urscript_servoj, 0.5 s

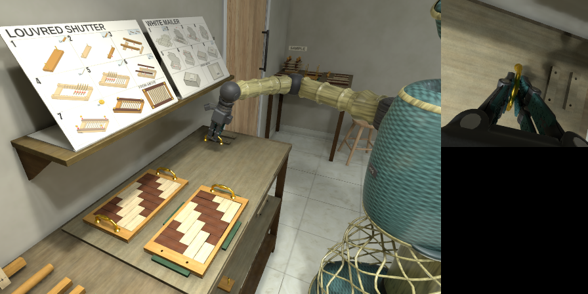R joints 90 54 96 108 73 90 72, 786 -286 109, 32 -12 -94, -33 -94 0, 12. Torso joints 521. Camera 617 797 634, 11 -87 -47, -99 -13 0
servoj([1.5770, 0.9501, 1.6775, 1.8921, 1.2748, 1.5774, 1.2623])
rq_move(228)
set_torso([0.521])

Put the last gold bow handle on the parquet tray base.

servoj([1.5676, 0.7483, 1.6794, 1.8441, 1.2504, 1.6235, 1.4055])
rq_move(255)
set_torso([0.526])
